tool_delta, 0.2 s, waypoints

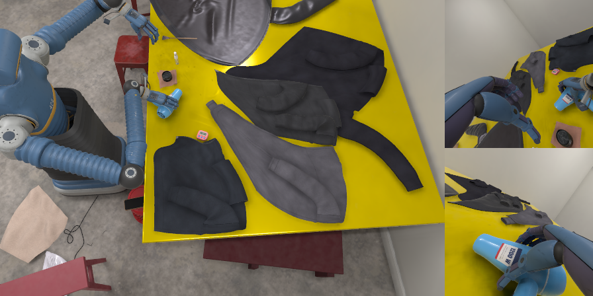R -301 1506 925, 38 90 21, 86 -26 -43, 73, tips 15 -4 143, 23 83 142, 6 86 142, -11 88 138. L -384 1210 1106, 21 97 -12, -87 24 43, 78, tips 15 5 142, 23 -87 142, 6 -88 142, -11 -88 138. Camera 2292, 0 92 39, 100 0 0

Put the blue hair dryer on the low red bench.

R520500437501505490485t501527503i499481497m500488498r500495499 L500500499500500499501t500501500i500500500m500500500r500500500
